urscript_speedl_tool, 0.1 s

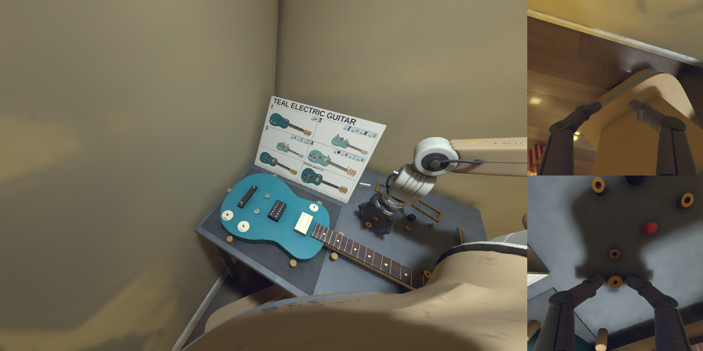R 365 568 276, 0 100 0, 50 0 -87, 31, tips 0 -24 146, 0 24 146. L -322 913 -164, 0 100 0, 22 0 98, 40, tips 0 28 146, 0 -28 147. Base. Head -20 49. Camera 1344, 0 75 66, 100 0 0

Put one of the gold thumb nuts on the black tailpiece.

speedl(in_tool([0.000, 0.000, 0.000, 0.00, 0.00, 0.00]), a=5) # right
rq_move(213) # right
set_thumb([0.000, 0.000, 0.000]) # right
set_index([0.000, 0.000, 0.000]) # right
speedl(in_tool([0.000, 0.000, 0.000, 0.00, 0.00, 0.00]), a=5) # left
rq_move(174) # left
set_thumb([0.000, 0.000, 0.000]) # left
set_index([0.000, 0.000, 0.000]) # left
set_base([0.000, 0.000, 0.00])
set_head([0.00, 0.00])
